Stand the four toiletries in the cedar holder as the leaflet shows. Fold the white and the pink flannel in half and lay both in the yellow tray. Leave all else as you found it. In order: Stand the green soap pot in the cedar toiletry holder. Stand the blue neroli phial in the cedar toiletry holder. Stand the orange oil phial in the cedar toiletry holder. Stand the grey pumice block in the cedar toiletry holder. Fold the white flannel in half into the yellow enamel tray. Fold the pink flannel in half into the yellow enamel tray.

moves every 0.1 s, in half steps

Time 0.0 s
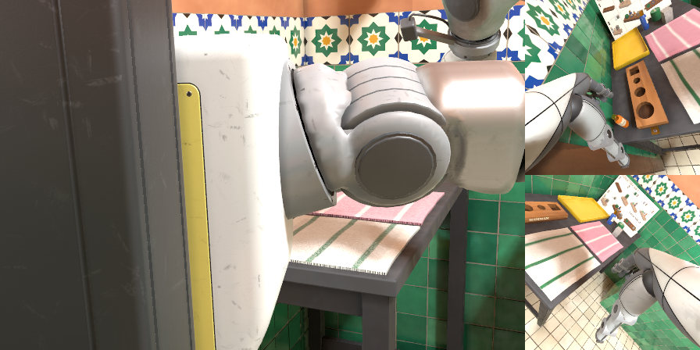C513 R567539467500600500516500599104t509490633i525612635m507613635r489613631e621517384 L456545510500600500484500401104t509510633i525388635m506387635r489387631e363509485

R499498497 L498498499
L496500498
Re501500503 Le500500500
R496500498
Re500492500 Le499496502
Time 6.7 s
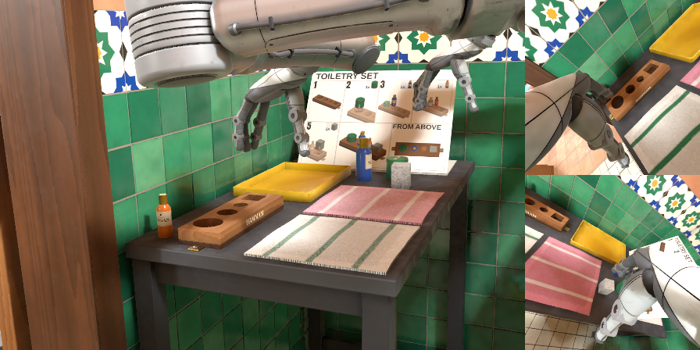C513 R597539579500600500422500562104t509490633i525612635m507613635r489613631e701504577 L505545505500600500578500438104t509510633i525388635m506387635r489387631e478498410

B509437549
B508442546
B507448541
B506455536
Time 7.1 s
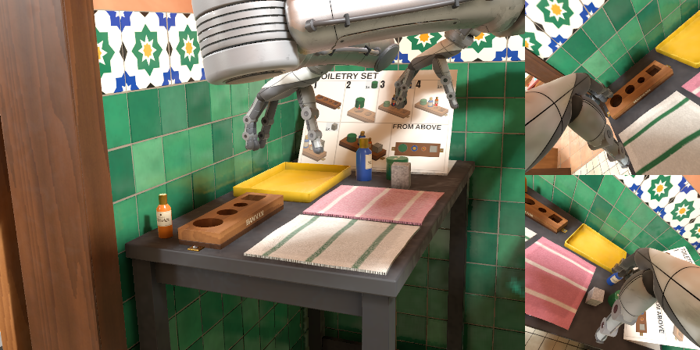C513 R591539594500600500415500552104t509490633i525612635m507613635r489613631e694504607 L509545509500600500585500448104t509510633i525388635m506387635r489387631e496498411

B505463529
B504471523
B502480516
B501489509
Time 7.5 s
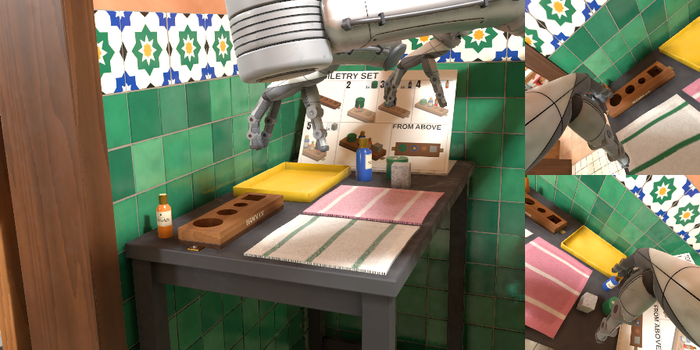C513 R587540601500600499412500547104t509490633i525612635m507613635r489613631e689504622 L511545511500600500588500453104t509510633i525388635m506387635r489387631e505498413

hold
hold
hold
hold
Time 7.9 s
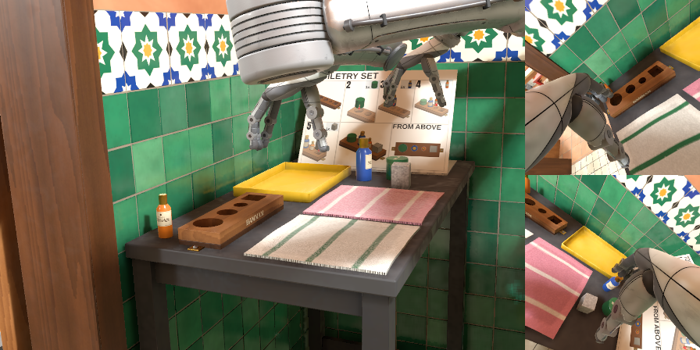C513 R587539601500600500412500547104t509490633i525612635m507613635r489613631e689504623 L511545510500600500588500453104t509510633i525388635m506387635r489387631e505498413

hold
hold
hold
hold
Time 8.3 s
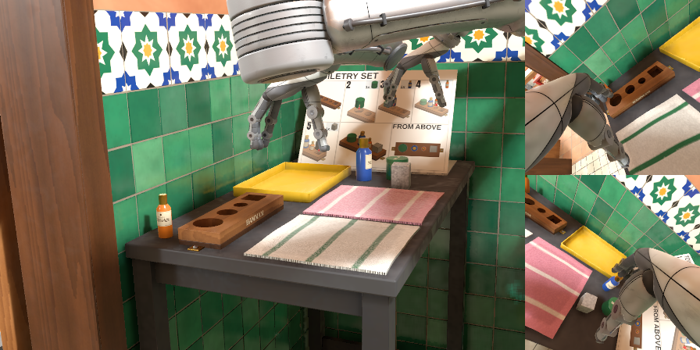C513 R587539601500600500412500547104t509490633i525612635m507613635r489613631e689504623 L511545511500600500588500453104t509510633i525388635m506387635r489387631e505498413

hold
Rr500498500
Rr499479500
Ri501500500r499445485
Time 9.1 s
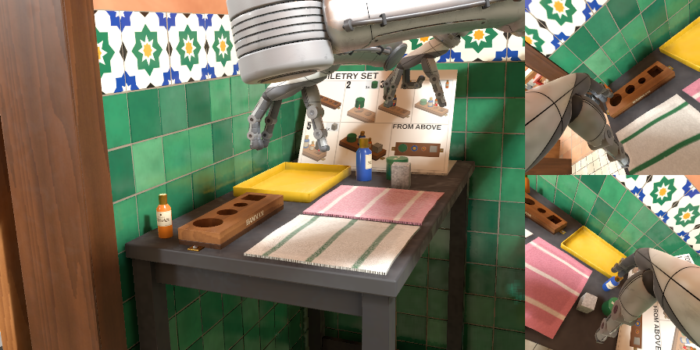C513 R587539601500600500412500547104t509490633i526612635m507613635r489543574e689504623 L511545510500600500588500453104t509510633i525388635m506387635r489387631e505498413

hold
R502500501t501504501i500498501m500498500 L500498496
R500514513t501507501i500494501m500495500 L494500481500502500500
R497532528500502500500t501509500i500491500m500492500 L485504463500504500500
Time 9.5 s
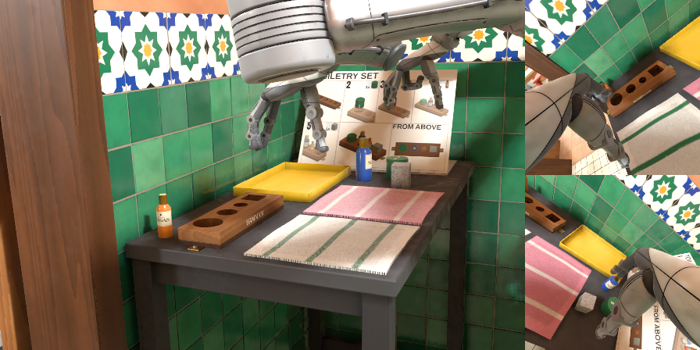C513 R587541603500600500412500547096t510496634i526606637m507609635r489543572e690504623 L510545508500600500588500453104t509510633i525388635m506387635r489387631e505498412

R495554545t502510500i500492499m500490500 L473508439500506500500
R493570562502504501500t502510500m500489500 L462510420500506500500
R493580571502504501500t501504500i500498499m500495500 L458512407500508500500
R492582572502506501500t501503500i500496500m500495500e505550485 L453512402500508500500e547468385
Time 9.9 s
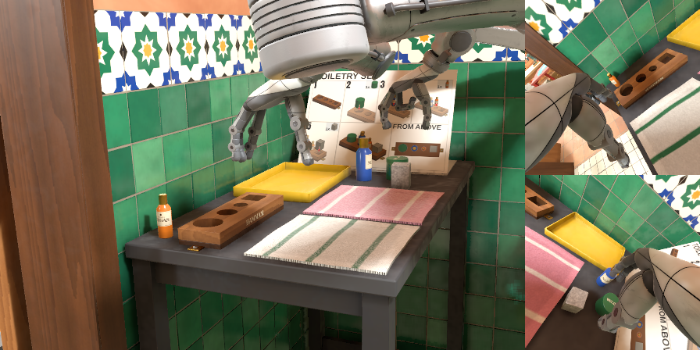C513 R585556616500600499413500549077t511505634i526599635m506598635r489543572e693510620 L502548492500600499585500448104t509510633i525388635m506387635r489387631e511496393

R492580570t500503500i500497500m500498500r500500499e498552486 L454512400502508501500e553460390
R493574566502504501500t501515500i500493501m500493500r500500497 L454514400502510501500
R494558551t500501500i500498500m500498500r500500499 L453514402500510500500
R497536532502502501500i500499500r500500501 L453512402500508500500
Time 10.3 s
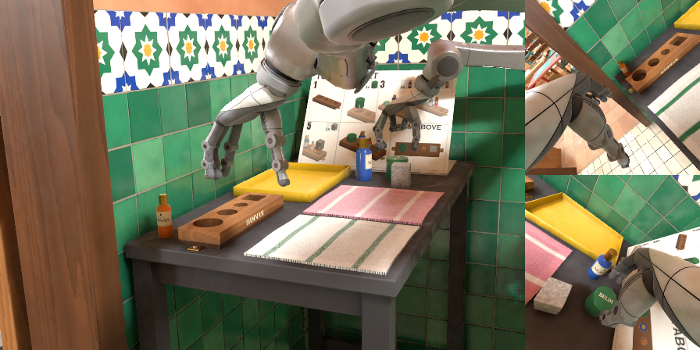C513 R584570628500600499414500551066t512512634i526594636m506593635r489543570e693518618 L492550473500600500582500442104t509510633i525388635m506387635r489387631e523487372

R499516515 L457510409500508500500
R500504504 L463510418500506500500
L473506442500504500500
Rt500499500 L483504462500502500500
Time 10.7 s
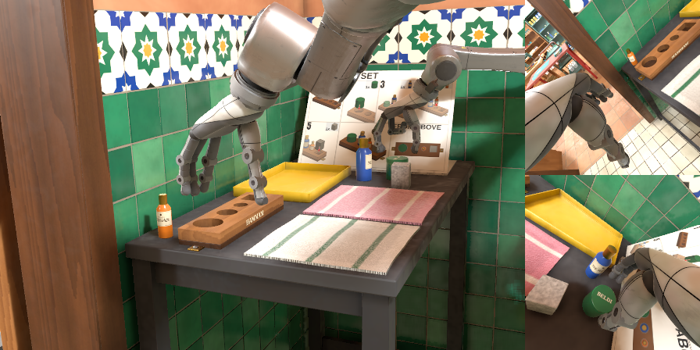C513 R584571630500600500414500551070t512508634i526594636m506594635r489543571e693520617 L486552458500600500579500439104t509510633i525388635m506387635r489387631e533480361

L491500482
hold
hold
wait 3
R504496497 L503498499
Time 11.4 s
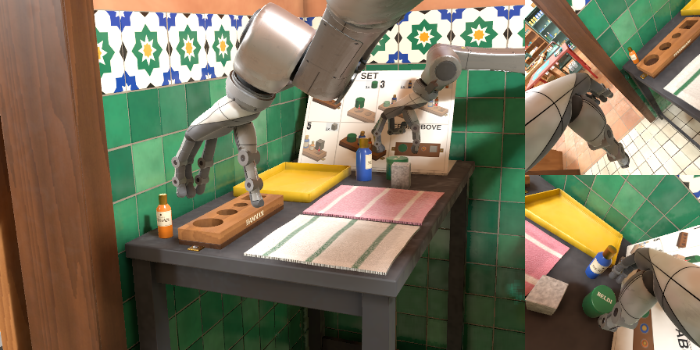C513 R583571630500600500414500551071t512507634i526594636m506594635r489543571e693520617 L485553457500600500579500439104t509510633i525388635m506387635r489387631e534479360

hold
hold
hold
R500518500
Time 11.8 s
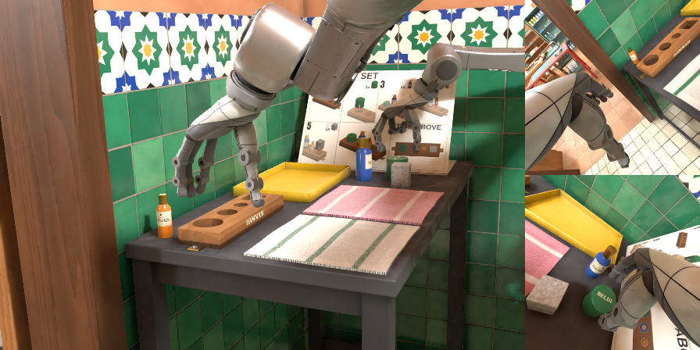C513 R584571630500600500414500551071t512507634i526594636m506594635r489543571e693519617 L485553457500600500579500439104t509510633i525388635m506387635r489387631e534479360

R499538502500502500500
R499548502 L503500499
R500540500e494530490
R503524499e497522492
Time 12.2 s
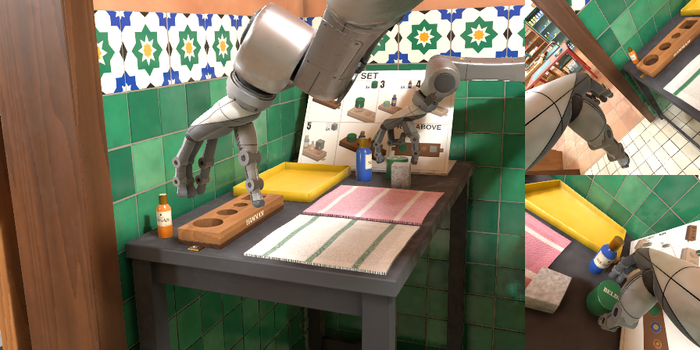C513 R583579630500600500415500552071t512507634i526594636m506594635r489543571e692524616 L485553457500600500579500439104t509510633i525388635m506387635r489387631e534479360

hold
hold
hold
R501500498t501503500i500497500m500497500 L501498498
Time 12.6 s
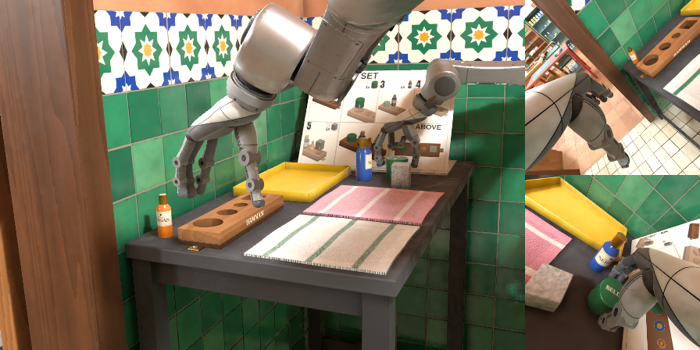C513 R583581630500600500415500552071t512507634i526594636m506594635r489543571e692525615 L485553457500600500579500439104t509510633i525388635m506387635r489387631e534479360

Rt501505500i500496500m500495500
R501498498i500495500m500495500
Rt501504500i500495500m500495500
Rt501504500i500495500m500495500
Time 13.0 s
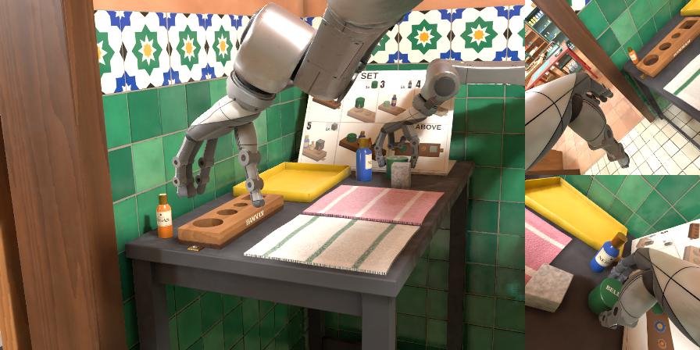C513 R583581630500600500415500552059t512513634i526588636m506588635r489543571e692525615 L485553457500600500579500439104t509510633i525388635m506387635r489387631e534479360

Rt501504500i500495500m500495500
Rt501504500i500495500m500495500
Rt501504500i500495500m500495500
Rt500499500i500499500m501500500
Rt500509499i500496499m500496499r500500499
Rt501519497i499491498m500491497r500500497
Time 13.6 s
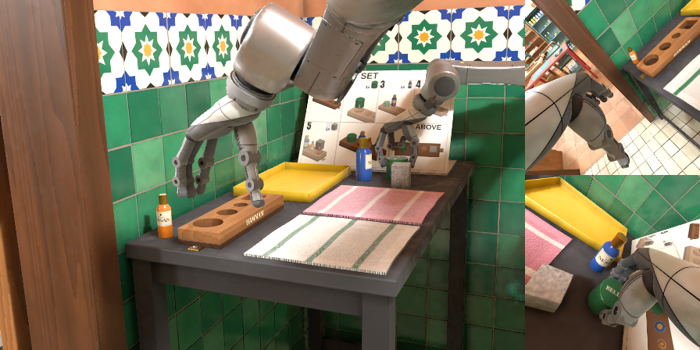C513 R583581630500600500415500552052t513516634i526583635m507584635r489543571e692525615 L485553457500600500579500439104t509510633i525388635m506387635r489387631e534479360

Rt502527495i499487498m500487497
R501484498t502526495m500488497r500500497
R501462498t502526495i499486498m500486497r500500497
R501430498t502526495r500500497
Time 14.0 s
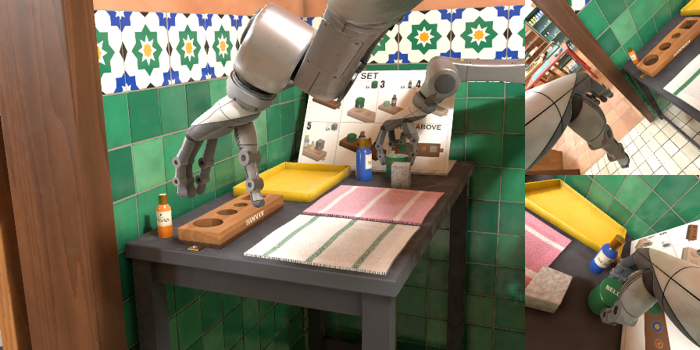C513 R583578630500600500415500552048t513518634i526582635m507582635r489544567e692524616 L485553457500600500579500439104t509510633i525388635m506387635r489387631e534479360

R503404499t502526495m499488497r500500497e497450519
R496388494500498500500t502527494r500501497e489448521
R486388484t502527494r500501497
R466408465500498500500t502527494r500501497
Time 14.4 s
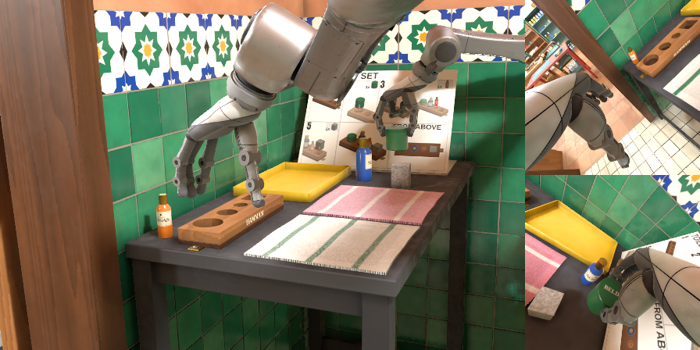C513 R582558629500600500414500551048t513518634i527582635m506581635r489544563e691513620 L485553457500600500579500439104t509510633i525388635m506387635r489387631e534479360

R443440444500498500500t502526494
R425470426t502526494r500501498e401532519
R417488420500498500500t502526494e388546513
R416496417t502526494i498486497r500502499e383548506
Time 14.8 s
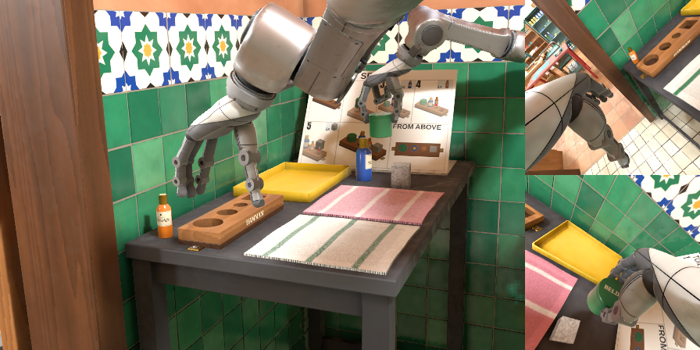C513 R568550616500600500414500550048t513518634i527582635m506581635r489545560e673516624 L485553457500600500579500439104t509510633i525388635m506387635r489387631e534479360

R416498417500498500500t502526494e379542499
R419496416t502526494e378538492
R418496418499498502500t502526495e379530486
R418496418499496502500t502526495e381528478
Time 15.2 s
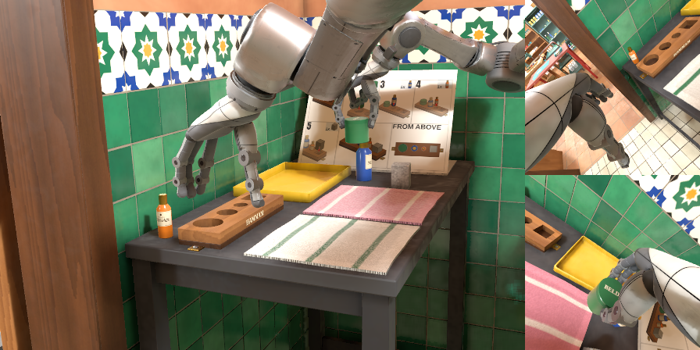C513 R551550599501600500413500550048t513518634i526582635m506581635r489547560e649524623 L485553457500600500579500439104t509510633i525388635m506387635r489387631e534479360

R418496418t502526495e380524471
R418496418t502526495e382520463
R418498418t502527494e387514458
R418496418500498500500t502527494e391510454
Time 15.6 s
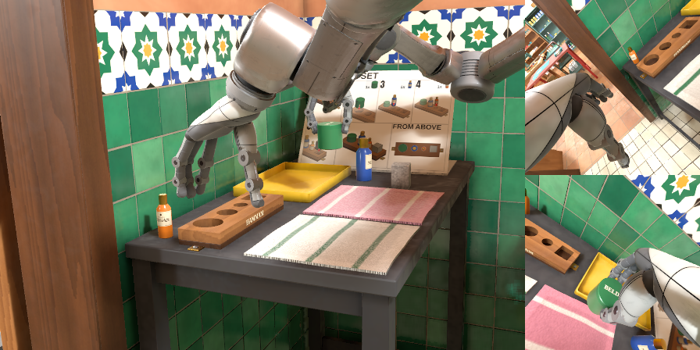C513 R533550583501600500412500548048t513518634i526582635m506581635r489547560e625528616 L485553457500600500579500439104t509510633i525388635m506387635r489387631e534479360

R420498419t502527494e395492456
R420496419499498502500t502527494e402476459
R420496419501498503500t502527494e405462461
R419496421t502527494e407462453
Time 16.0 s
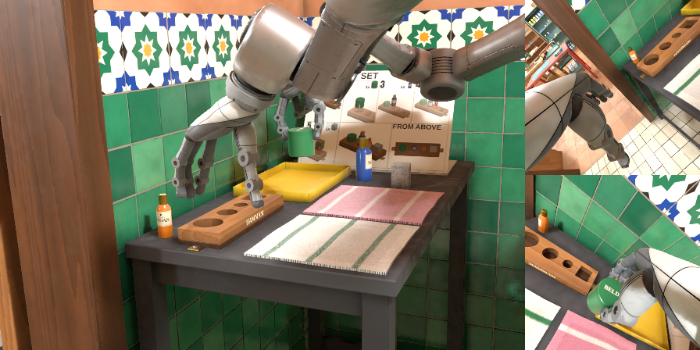C513 R516550566501600500412501547048t513518634i526582635m506581635r489547560e604524607 L485553457500600500579500439104t509510633i525388635m506387635r489387631e534479360

R421496422499498502500t502527494
R419496421t502527494i498486498m501489497e418470441
R421498422499498502500t502527494e420462437
R421496422t502526494e423468427
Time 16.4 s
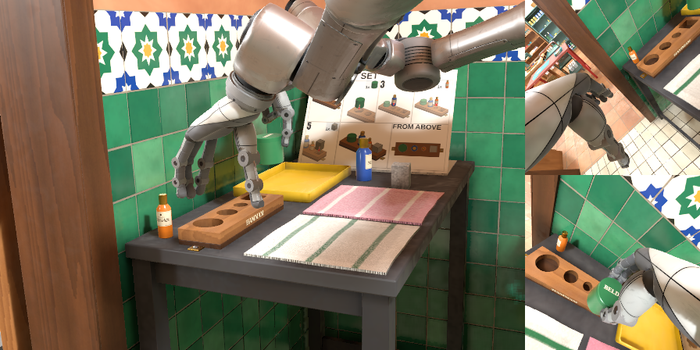C513 R499550549501600500411501546048t513518634i526582636m507581635r489547560e586516595 L485553457500600500579500439104t509510633i525388635m506387635r489387631e534479360

R421496422499498502500t502526494e428480416
R419498421t502526494e434480413
R419498421498498504500t502526494e436460414
R423508425498498504500t502526494e441450414
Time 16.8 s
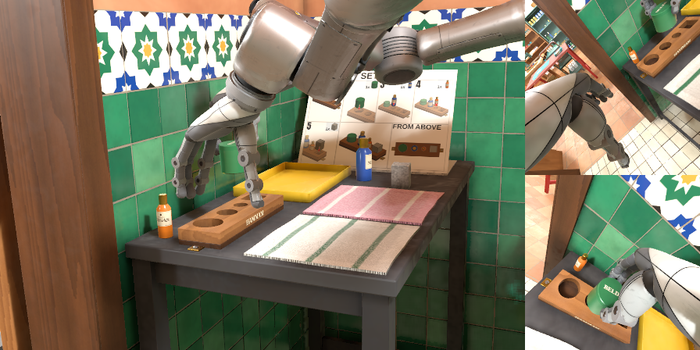C513 R482550533502600500411501545048t513518634i526582636m507581635r489547560e571510578 L485553457500600500579500439104t509510633i525388635m506387635r489387631e534479360

R429526433t502526494e448450413
R448552451499498502500t502526494e465464431
R475576478t502526494e483494458
R496580498498498504500t502526494
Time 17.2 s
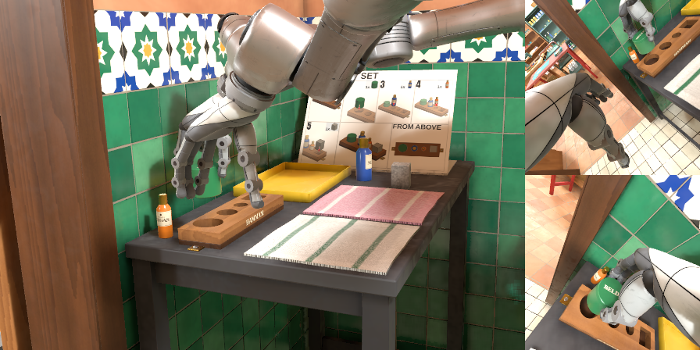C513 R470560522502600501410501544048t513518634i526582636m507581635r489547560e564503564 L485553456500600500579500439104t509510633i525388635m506387635r489387631e534479360

R504568504t502526494
R504542504t502526494
R504518502t502526494
Rt502526494
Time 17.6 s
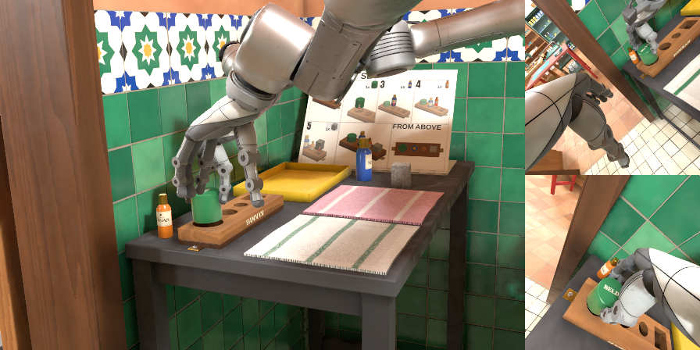C513 R470571522500600500410500543048t513518634i526582636m507581635r489547560e564508563 L485553457500600500579500439104t509510633i525388635m506387635r489387631e534479360

Rt502526494
Rt502526494
R504496502t502526494
Rt503526494
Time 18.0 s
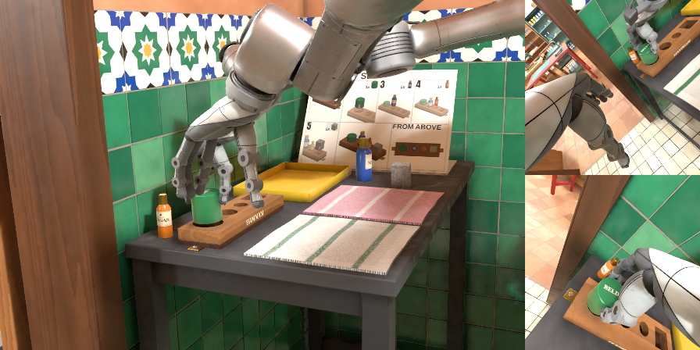C513 R470571522500600500410500543048t513518634i526582636m507581635r489547560e564508563 L485553457500600500579500439104t509510633i525388635m506387635r489387631e534479360

R505496503t503526494
Rt503526494
Rt503526494
R504496502t503526494
Rt503526494
Rt503526494
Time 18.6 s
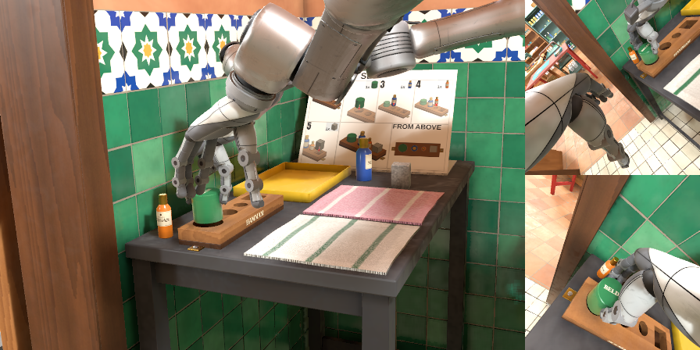C513 R471571523500600500410500543048t513518634i526582636m507581635r489547560e565508564 L485553457500600500579500439104t509510633i525388635m506387635r489387631e534479360

R502494505496500503500t503526494i497485497
R502494510494500504500t503526494
R503498508496500504500t503526494
R504504504t503526494
